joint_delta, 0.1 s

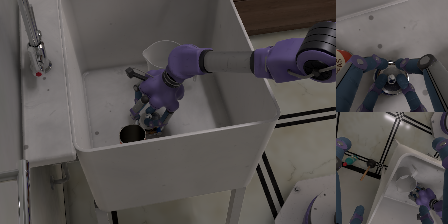R joints 46 -6 67 115 149 20, 709 -203 393, 0 0 -100, -20 98 0, 195, tips 0 -110 179, 109 0 179, 0 109 179, -109 0 179. L joints 40 -10 20 139 45 -15, 742 157 47, 43 13 -89, 81 -49 32, 30, tips 0 24 178, 23 0 178, 1 -26 178, -26 1 179. Camera 329 986 1233, 23 -57 -79, -92 -38 1

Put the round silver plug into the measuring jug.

L500499499499499501499t500499501i499500500m500499501r500499500
